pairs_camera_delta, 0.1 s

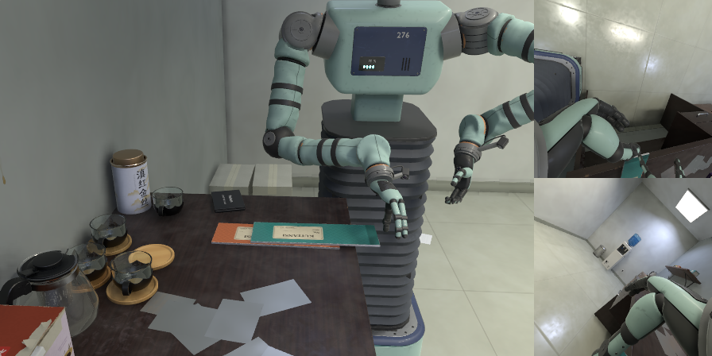R 273 115 1021, 3 100 1, 6 0 -100, 81, tips 13 -15 101, 18 94 102, 3 94 103. L 446 31 1134, -62 37 -69, -5 -90 -44, 31, tips 13 -18 105, 18 -61 106, 4 -61 106. Camera 551, 0 -92 -39

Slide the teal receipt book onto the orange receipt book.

R: position x=-7 y=+10 z=+7 thumb thumb_x=+0 thumb_y=+0 thumb_z=+0 index index_x=+0 index_y=+1 index_z=-1 middle middle_x=+0 middle_y=+0 middle_z=+0 | L: position x=+0 y=+0 z=+0 grip=-1 thumb thumb_x=+0 thumb_y=+0 thumb_z=+0
